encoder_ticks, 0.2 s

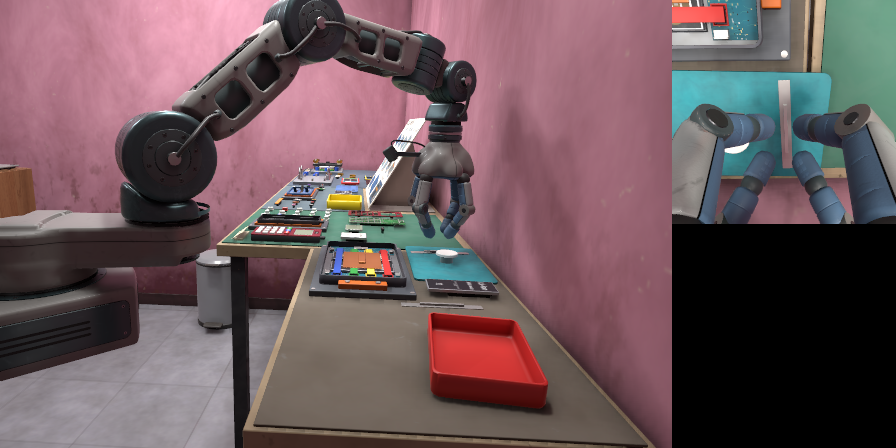R joints 32 -20 40 68 -1 72 -12, 674 -181 55, 0 0 -100, 100 2 0, 29, tips 0 -24 158, 24 0 157, 0 24 157, -25 0 158. Torso joints 506. Base. Camera -26 -689 240, 64 74 -21, 76 -65 3
2410,1816,2508,2816,2041,2865,1912,29,0,-24,158,24,0,157,0,24,157,-25,0,158,506,0,0,2048

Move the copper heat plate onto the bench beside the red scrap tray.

2451,1768,2412,2930,2041,2848,1920,57,0,-42,158,42,0,157,0,42,157,-42,0,158,506,0,0,2048
